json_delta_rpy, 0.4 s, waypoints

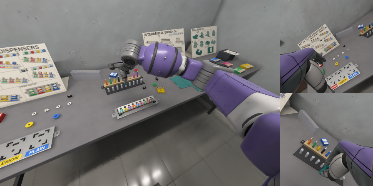R 620 -143 114, 4 0 -100, 100 0 4, 0, tips 14 35 124, 16 56 126, 7 45 63, -10 42 56. L 379 358 323, 0 0 -100, -100 0 0, 96, tips 15 12 123, 21 -106 124, 4 -106 125, -13 -107 122. Base. Head -25 45. Camera 185 -35 441, 64 -31 -70, -43 -90 0

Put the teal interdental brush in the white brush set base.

{"right": {"position": {"x": -99.6, "y": 59.5, "z": -8.6}, "rotation": {"roll": 0.1, "pitch": -0.7, "yaw": -0.1}, "thumb": {"thumb_x": 2.0, "thumb_y": 14.9, "thumb_z": -5.0}, "index": {"index_x": 2.1, "index_y": -14.1, "index_z": -5.2}, "middle": {"middle_x": 0.0, "middle_y": 0.0, "middle_z": -0.3}, "ring": {"ring_x": 0.0, "ring_y": -0.3, "ring_z": 0.1}}, "left": {"position": {"x": -0.1, "y": 0.1, "z": -0.1}}, "base": {"forward": 0.0, "left": -0.3, "turn_left": 0.0}, "head": {"pan": 0.1, "tilt": 0.0}}
